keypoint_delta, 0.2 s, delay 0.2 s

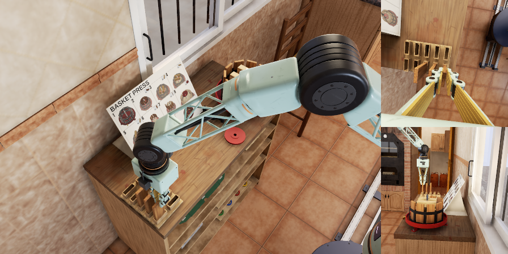R -113 1049 515, 0 100 0, 78 0 -63, 11. Camera 2051, -1 78 63, 100 1 0

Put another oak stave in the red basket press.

R500471500509499493493499507
